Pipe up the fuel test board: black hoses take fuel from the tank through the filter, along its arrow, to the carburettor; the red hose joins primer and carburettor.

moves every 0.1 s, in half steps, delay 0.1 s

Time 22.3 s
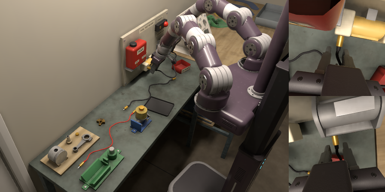C540 R545716621477596515555500584030e590613570 L518722575474595517554499584030e547619516

R506496496
R510498491
R511500490
hold
hold
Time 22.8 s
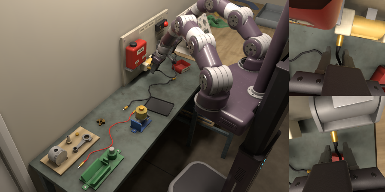C540 R548716620477596515555500584030e591612570 L518722575474595517554499584030e547619516

hold
hold
hold
R499498497
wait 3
R501486498 L502486496
R502474496 L500474496500498500500
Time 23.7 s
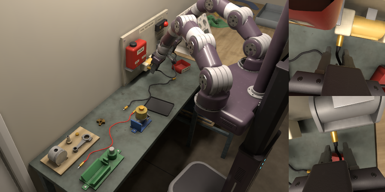C540 R547716620477596515555500584030e591612570 L518722575474595517554499584030e547619516

R501460492500504500500 L499460493500492500500
R503450488500508500500 L497454486500486500500
R503448484500514500500 L494456478500478500500
R501456477500518500500 L490466467500470500500
R498466469500520500500 L483480460500464500500
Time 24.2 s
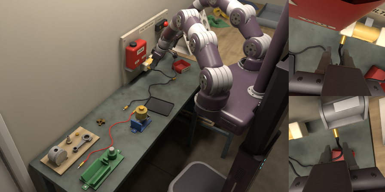C540 R548705618478596517561500579030e593604566 L517712572472595514543499590030e548612513

R496474463500522500500 L477492453499462502500
R495480461500522500500 L473498447499460502500
R494482458500522500500 L471504441500460500500
R495484456500524500500 L468506438500462500500
R494488454498524499500 L467510435499462502500
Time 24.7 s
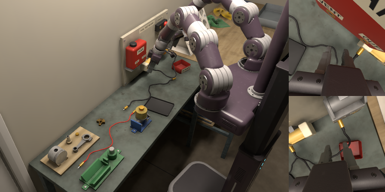C540 R547699608482596522576500565030e592596559 L510711559468595503507499600030e546607510

R492492453497522501500 L466512437499462502500
R493494451500522500500 L465516435500462500500
R493494451500522500500 L463518434500462500500
R491498450500522500500 L463520429499462502500
R492500448500522500500 L461522429499462502500
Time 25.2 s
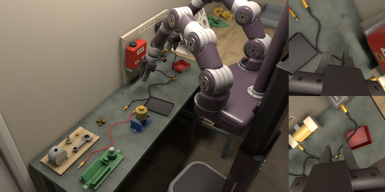C540 R545698595487596525588500547030e589591550 L500715541469595491471499596030e539607506

R492502448499524502500 L461524429499462502500
R492504448499524502500 L461524429499462502500
R493508447498522499500 L461526429500462500500
R493512447498522499500 L460528428500462500500
R492514448500522500500 L460530428499462502500
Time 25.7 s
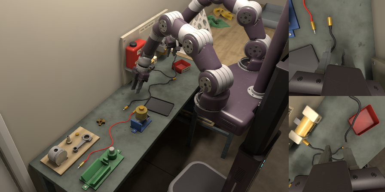C540 R542699582493596527596500527030e586590543 L489723522474595480439499579030e529611501

R493516451500520500500 L463528434499466502500
R495516456499518502500 L469526441499470502500
R497514468499514502500 L479518458499478502500
R500510480498508499500 L490512474500486500500
L497504488
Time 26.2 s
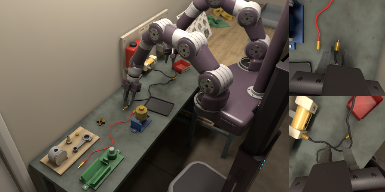C540 R540703571497596528599500511030e582593536 L480730507480594474420499560030e519617495

R503500499
R503498499
hold
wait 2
R502500501 L502498501
R504500502 L501500503
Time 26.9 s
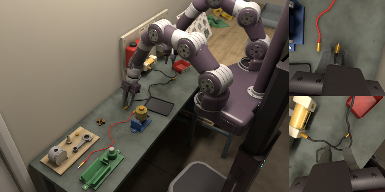C540 R540704570497596527599500511030e581593536 L480730506480594473419499558030e518617494

hold
L502498501
hold
hold
L503510499499502502500
L503522499500506500500
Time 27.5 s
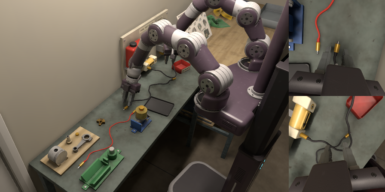C540 R540704571497596527599500511030e581593536 L480731507480594473419499559030e518619495

L500528500
L500528500500502500500
L502520501
L503510499
hold
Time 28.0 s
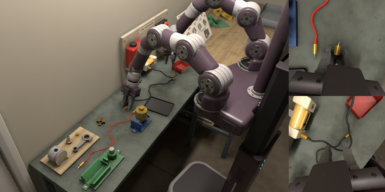C540 R540704571497596527599500511030e581593536 L479737507479594473421500561030e517624496

hold
hold
L503504499500500500471
hold
hold
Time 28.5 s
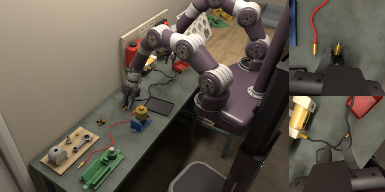C540 R540704571497596527599500511030e581593536 L480737507479594473421500561015e517624496

hold
R501498498500502500500 L501502498
R500500496500506500500 L499496497
R497502492499510502500 L496488494500502500500
R493508486499516502500 L494478489
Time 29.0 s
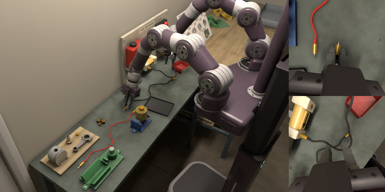C540 R540704570498596527600500508030e581594536 L479737507479594474421500561013e517624496

R491512481502524501500 L490472483499504502500
R488520477500532500500e487516494 L484474478499506502500e488476488
R487526475500538500500e468530493 L478478471500506500500e490488493
R485534474500538500500 L474484469500506500500
R485538474500538500500 L471488466500506500500
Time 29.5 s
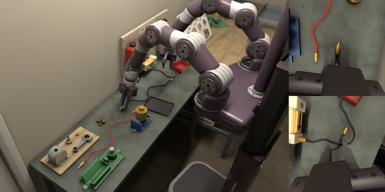C540 R537710565506596527598500480030e576599534 L474731502478594474424499565013e515618492

R487540475499538502500 L471492461500504500500
R488542477499538502500 L469494460500504500500
R486546477499538502500 L467496461500506500500
R487548475500538500500 L467498461499506502500
R486546477500534500500 L470500463499506502500
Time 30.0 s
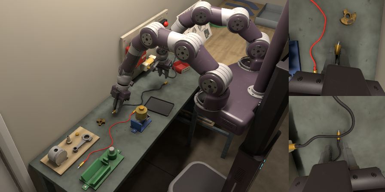C540 R532724557516596523582500443030e566614532 L464730490477594476428500569013e509617483

R490542478499528502500 L473500466
R494532484499520502500 L482498477500502500500
R496520489501514503500 L491498485500502500500
R500510496 L499498493
R503502499499502502500
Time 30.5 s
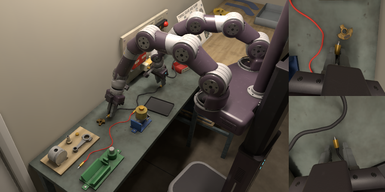C540 R530732553520596520571500429030e563622530 L459731485476594477429500571013e506617479

R502498501
hold
hold
hold
R502510501500496500500
R501522503500492500500
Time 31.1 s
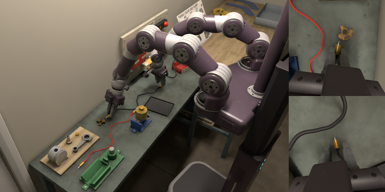C540 R529732554519596520570500429030e563623531 L459731485476594477429500571013e506617479

R501528503500492500500
R501528503
R502522501
R503512499
hold
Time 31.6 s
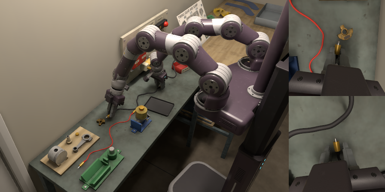C540 R529738554519596520573500432030e561629531 L459731485476594477429500571013e506617479

hold
L500498500
hold
R503506499500500500470
hold
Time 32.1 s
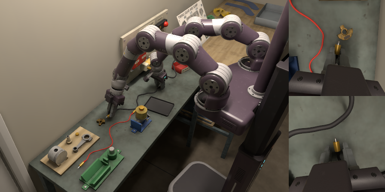C540 R529738554519596520574500432028e561629531 L459731485476594477429500571013e506617479

hold
hold
R501504503
R501492503501496503500 L507494505500504500500
R497476503501490503500 L510490511500508500500
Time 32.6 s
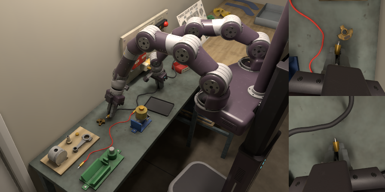C540 R529738554519596520574500433013e561629531 L459731485476594477430500571013e506618479

R491456505500482500500 L519484521499514502500
R488442508501476498500 L526480531499520502500
R488438512500468500500 L530476535500524500500
R488442517500464500500 L531474538501528498500
R491452520500462500500 L531474540501530498500
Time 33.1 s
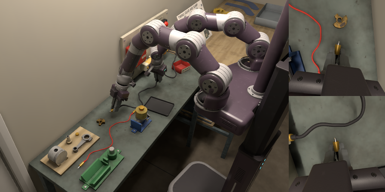C540 R525726556513596524587500451013e563620530 L464726492472594481443499582013e510613482

R495462522500462500500 L531476538500530500500
R499468522501462498500 L533476539500530500500
R503474523502462501500 L533474540500528500500
R504478526502462501500 L535474539500528500500
R506482527500464500500 L537472540500530500500
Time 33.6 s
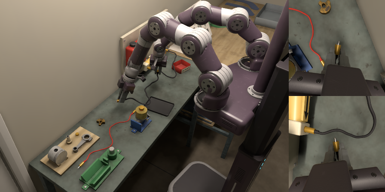C540 R524716563503596528599501489013e568609533 L474719504467594490471500596013e519604486

R509486530500464500500 L535470544500530500500
R509490530500462500500 L535472544501530498500
R511494531500462500500 L537472545501530498500
R513494534502462501500 L540470548502528501500
R515498535502464501500 L542470549500528500500
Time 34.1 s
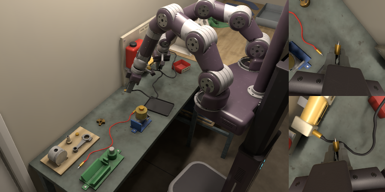C540 R526714571494596527598500521013e571606537 L482712515466594499496500600013e526599488

R516500538501464498500 L543468552500530500500
R518502543501462498500 L542468553500530500500
R519504546500462500500 L543470556500530500500
R523506547500462500500 L546472559501530498500
R525508552502462501500 L546472564501530498500
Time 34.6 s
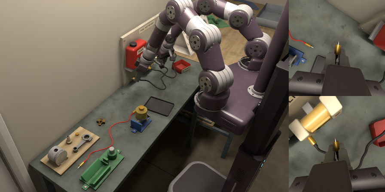C540 R530716582485596523584500554013e576605546 L494704530466594508525500597013e535592492

R529510559502462501500 L544474569502530501500
R531512564503462499500 L542478573502528501500
R530512566501464498500 L539484570500526500500
R528512560500470500500 L534490561500522500500
R522508545502478501500 L524494545502516501500
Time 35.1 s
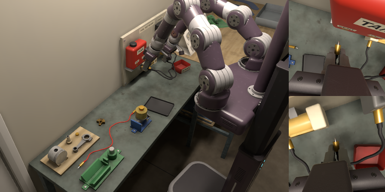C540 R538719599478596517562500579013e582608559 L505698549470594517549500587013e542591497

R515504526502486501500 L515496526503510499500
R507500510 L507496510
L500498500500502500500
hold
hold
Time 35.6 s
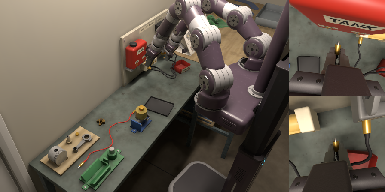C540 R540720605476596515555500584013e585611564 L508698555471594519554500584013e544592500

hold
L502498496
hold
R499498497
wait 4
R492498488 L503498508
R484498478 L506500520
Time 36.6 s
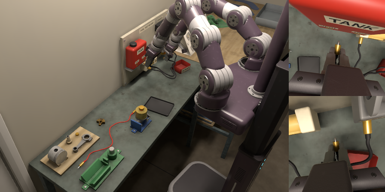C540 R540721605476596515555500584013e585611564 L508698555471594519554500584013e544592500

R472498468 L511500531
R464498462500498500500 L512500538
R469498467 L509498534
R476498474 L507500525
R481500488 L500500515
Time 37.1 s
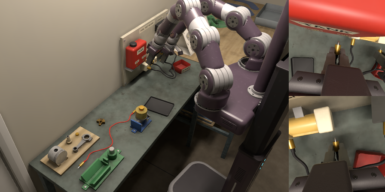C540 R532721597477596515554500584013e579611558 L510698564471594519554500584013e545597505

R485502500 L491502511
R487504505 L488504508
R488504503 L489502506
R487500505 L489500506
R489498506 L487498505
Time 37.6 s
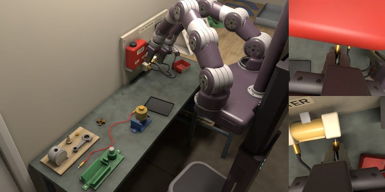C540 R528722597477596515554500584013e578614559 L508699567472594519555500584013e544600506

R482498512 L478498510
R473496517 L469498515
R467496520 L463498519
R462496523 L459496524
R464496523 L462496523
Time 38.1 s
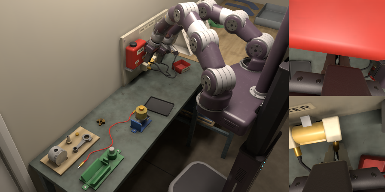C540 R527722598479597513554501584013e576618559 L507700568473595518555500583013e542603507

R472500518 L468498519
R485500509 L483496508
R495502502 L493496501
R497500501 L494496499
L494496499
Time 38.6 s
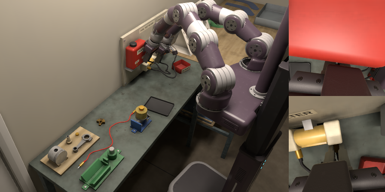C540 R526721599477596514554500584013e577616559 L506700569472594519555500584013e542602507

R496500500
hold
R496502500502500501517 L491496500501498503517
hold
R498500499
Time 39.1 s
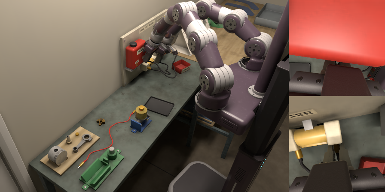C540 R525722599477596515554500584029e577616559 L506699569472594519555500584028e542602507

hold
R502496496 L501500494
R515500487 L515504487
R529504478 L529506480
R534502478 L531504479
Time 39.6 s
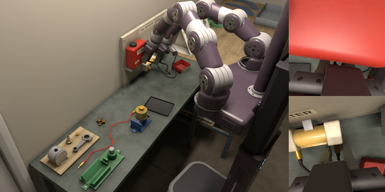C540 R526722598477596515554500584030e577615559 L506700568471594519554500584030e543601507

R528500482 L528502482
R516500489 L516502489
L504500495
hold
hold
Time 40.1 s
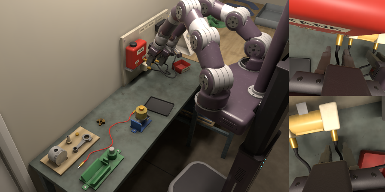C540 R532723595477596515554500584030e579612558 L512701565471594519554500584030e546599506

hold
hold
L502498496
L500498496
hold
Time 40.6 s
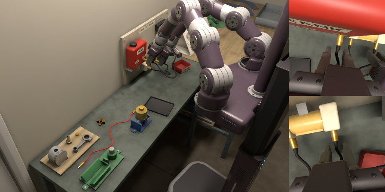C540 R532723595477596515554500584030e579612558 L512701565471594519554500584030e546599506

hold
hold
R501498498500500500470
hold
hold
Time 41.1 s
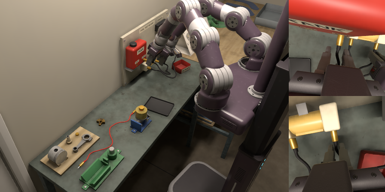C540 R532723595477596515554500584008e579612558 L511701565471594519554500584030e546599506

hold
R495496502
R483494510
R471492516
R461492524
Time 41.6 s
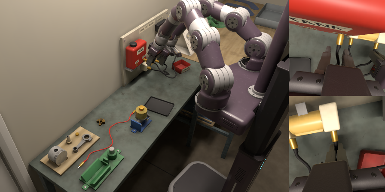C540 R532723595479597514554500584007e578613558 L512701564471594519554500584030e546599506

R457492529 L496502500
R454492530
R466494522
R485496509
R497498503
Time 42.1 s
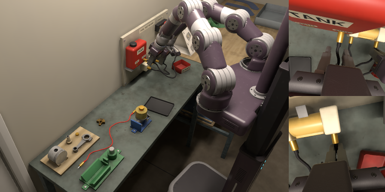C540 R531723595480597513554500584008e577616559 L513700564471594519554500584030e546599506

hold
R496496500
hold
hold
R495496502501500503523 L501498498500500500497
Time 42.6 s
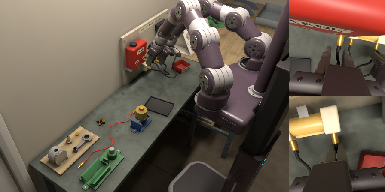C540 R531723596477596514554500584008e578613558 L511701565471594519554500584030e545599506

hold
hold
L502498496
R502492496 L502492496
R502482496 L502482496
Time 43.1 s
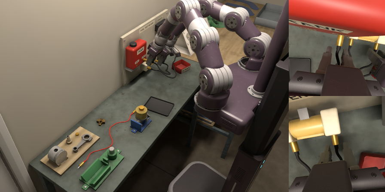C540 R530722596477596515554500584031e578613558 L511700565471594519554500584027e546598506

R502464495500504500500 L501466494500498500500
R504446491500510500500 L499450487500494500500
R505434483500516500500 L498440475500488500500
R508430473501524498500 L495436463501482498500
R507434464501530498500 L488442447499478497500
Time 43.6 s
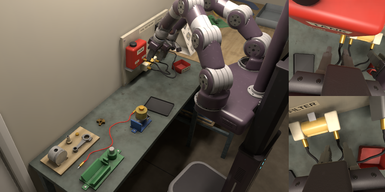C540 R531710594478596517562500579031e581604555 L511689561470594517549500587027e547592501

R506440457500534500500 L482452436499474497500
R506446452498536499500 L477462427499472497500
R506450450498536499500 L475468422498472499500
R506454446498536499500 L473472416496474498500
R505458443498536499500 L472474414497474497500
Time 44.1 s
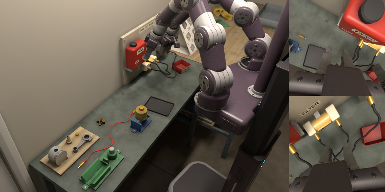C540 R532695582485596523584500555031e583591544 L505678543469595509526499596027e547581490

R506462441498536499500 L471476411499474497500
R506466441498536499500 L470480408498472499500
R505470443498534499500 L471484411498474499500
R505478448498530499500 L474488421498478499500
R505486459498524499500 L480492437498482499500
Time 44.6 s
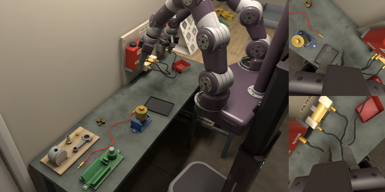C540 R533686567493596526597500525031e586584532 L497673520470595502503499600027e546573476

R505492474498516499500 L488496458498488499500
R504496486 L494498478498494499500
R502498495500502500500
L503498499500498500500
hold
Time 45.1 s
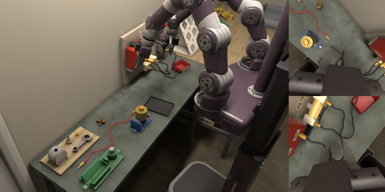C540 R534684562496596526599500515031e586582529 L494672512471596499495500600027e545571472

hold
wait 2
L502500501
R504498502
hold
hold
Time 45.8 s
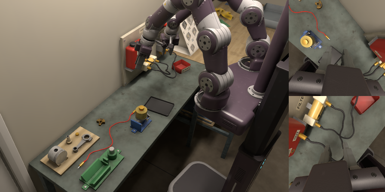C540 R534684562496596526599500515031e586582529 L494672512471596499495500600027e545571472

hold
B501504504
B503516515
B506532529
B509544540
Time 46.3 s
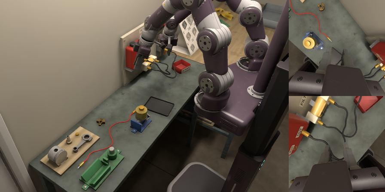C540 R529684558495597526598501518031e582582527 L491672507470595497492500600027e542571469

R487500485 B510549545
B509547543
B507538534
B504522521
L517492512
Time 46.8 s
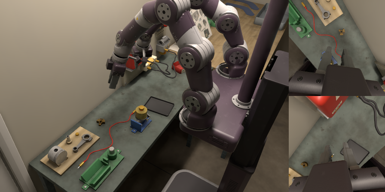C540 R494684527492596526595499532031e553582505 L464673470472596494477499597027e523571442

hold
hold
hold
hold
hold
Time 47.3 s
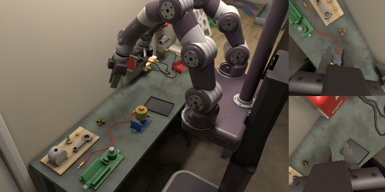C540 R496684529491596525595500532031e553582505 L466672473471596493477500597027e523572442

hold
hold
hold
hold
R501500494500504500500 L498502490500498500500
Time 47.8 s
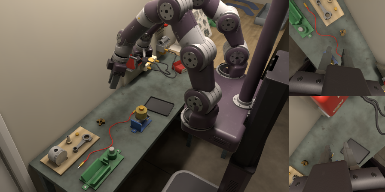C540 R496684528491596525595500532031e553582505 L466672472471596493477500597027e523571442

R499502488500508500500 L492504479500494500500
R496508479500516500500 L484512462500488500500
R495516472500524500500 L477522448501482498500
R493524466500532500500 L471534437501476498500
R492532464498536499500 L469544432501474498500
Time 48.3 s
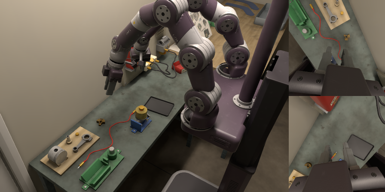C540 R495687523496596526598500518031e550585503 L461676463473596491466500594027e519573440

R491538461497536501500 L467552431500474500500
R491544461497536501500 L469558432500474500500
R494548464499536502500 L471564433500474500500
R494550464499534502500 L470566434500474500500
R494554464497534501500 L470568434500474500500
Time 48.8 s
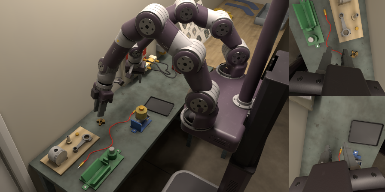C540 R492701512505597525598500480031e540597497 L450694443478596485442500582027e503583436

R491556466497536501500 L472572435500474500500
R491558466499534502500 L471574437502474501500
R493562466499532502500 L471576437502474501500
R495564467497532501500 L471576437500476500500
R495566467497532501500 L472576440500478500500
